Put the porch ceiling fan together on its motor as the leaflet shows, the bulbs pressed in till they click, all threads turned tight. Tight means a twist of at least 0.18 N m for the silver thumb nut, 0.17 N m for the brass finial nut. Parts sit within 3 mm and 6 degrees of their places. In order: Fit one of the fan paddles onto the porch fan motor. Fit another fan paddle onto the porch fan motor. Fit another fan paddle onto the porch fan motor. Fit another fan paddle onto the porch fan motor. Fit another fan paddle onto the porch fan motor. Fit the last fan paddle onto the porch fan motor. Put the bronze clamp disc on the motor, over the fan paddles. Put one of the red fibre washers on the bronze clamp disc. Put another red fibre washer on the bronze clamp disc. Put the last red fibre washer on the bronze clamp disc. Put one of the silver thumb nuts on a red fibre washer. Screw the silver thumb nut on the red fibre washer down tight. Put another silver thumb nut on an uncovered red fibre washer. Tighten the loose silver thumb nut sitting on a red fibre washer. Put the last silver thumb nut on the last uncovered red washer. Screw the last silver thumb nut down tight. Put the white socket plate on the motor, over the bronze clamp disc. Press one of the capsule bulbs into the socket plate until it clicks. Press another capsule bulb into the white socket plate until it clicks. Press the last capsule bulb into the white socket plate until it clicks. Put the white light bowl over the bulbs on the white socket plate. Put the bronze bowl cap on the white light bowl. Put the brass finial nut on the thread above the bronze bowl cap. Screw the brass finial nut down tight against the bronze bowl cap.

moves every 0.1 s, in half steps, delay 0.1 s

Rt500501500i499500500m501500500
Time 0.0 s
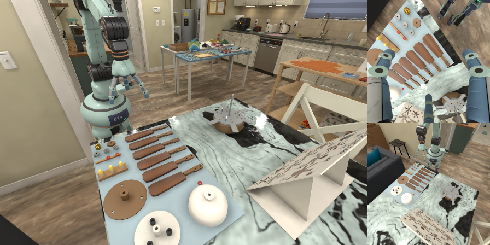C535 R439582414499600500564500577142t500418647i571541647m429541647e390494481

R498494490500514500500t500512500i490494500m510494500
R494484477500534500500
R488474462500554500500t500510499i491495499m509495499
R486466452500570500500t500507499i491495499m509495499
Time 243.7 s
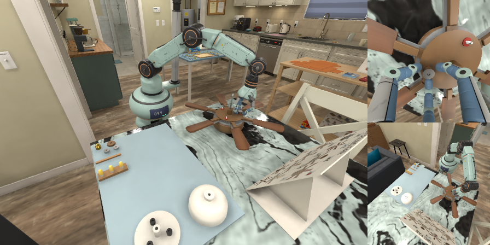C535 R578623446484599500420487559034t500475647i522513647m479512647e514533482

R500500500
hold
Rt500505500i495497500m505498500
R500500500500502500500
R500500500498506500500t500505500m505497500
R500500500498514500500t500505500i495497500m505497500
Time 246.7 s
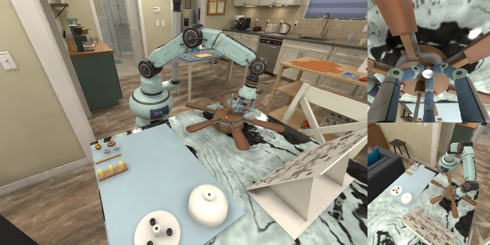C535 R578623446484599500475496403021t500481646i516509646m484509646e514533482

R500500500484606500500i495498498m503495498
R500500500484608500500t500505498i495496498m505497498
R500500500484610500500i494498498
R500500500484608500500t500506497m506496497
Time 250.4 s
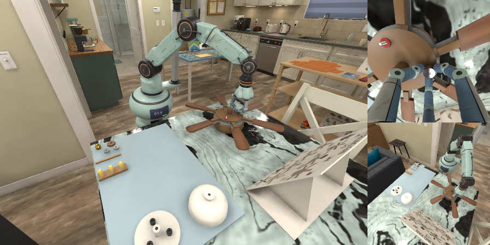C535 R578623446500600500592500461023t500481648i518510648m484510648e508525483

Rt500525485i470483478m529483478
Rt500523487i472484481m526485481
Rt500518490i476488485m522488486
Rt500520489i473486483m525487484
Rt500523487i470485479m527486481
Rt500524486i469484478m529485479
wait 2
R502496501500512500500
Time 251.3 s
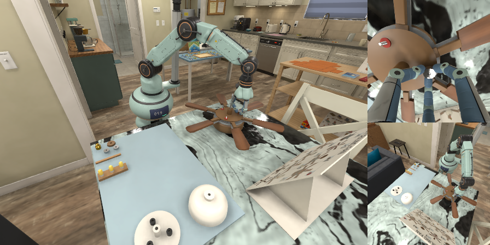C535 R578623446500600500592500461019t500483646i517509646m485508645e508525483

R502496501500524500500
R502498501500528498500
R502498501500528498500
R502496500500528500500
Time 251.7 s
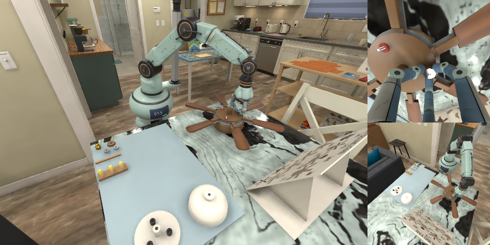C535 R578623446500600500586500449019t500483646i518507646m486509645e508525483

R502496500500528500500i468488478m527482480
R502498500500526500500
R502498501500524500500
R502496501500524500500i467488478m524480480
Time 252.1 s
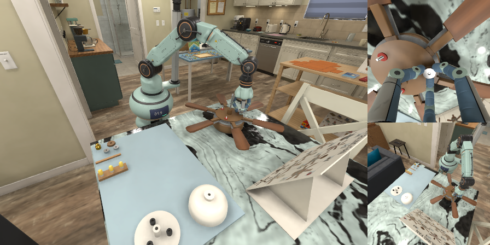C535 R578623446500600500574500433019t500483646i518506646m487511645e508525483

R502496500500524498500
R502496500500524498500i466490478m523477480
R502496500500522500500
R502498500500522500500
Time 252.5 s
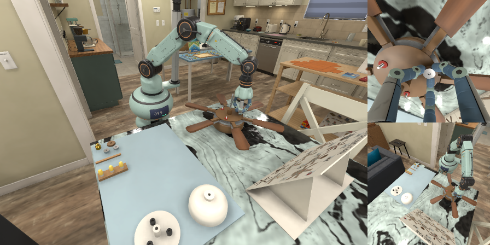C535 R578623446500600500561500421019t500483646i518506645m488512645e508525483

R502496500500520500500i466492478m523477480
R502496500500518500500
R502498500500518498500t501524485m522476480
R502496500500518498500
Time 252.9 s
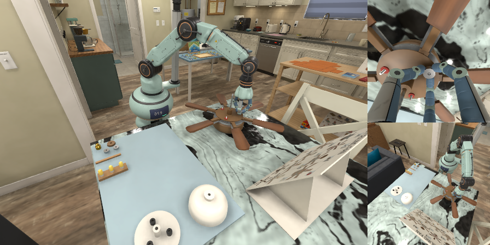C535 R578623446499600500549500413019t500483646i517506645m487511645e508525483

R502496500500516500500
R502496500500514500500t501524486i465493478m522475480
R502496500500512500500
R502496500500510500500
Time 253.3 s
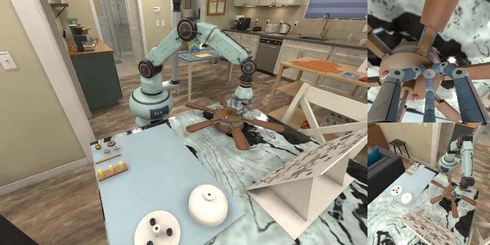C535 R578623447500600500539500408018t500483645i517507645m487511645e508525483

R501498498500508498500
R500498498500506498500
hold
hold
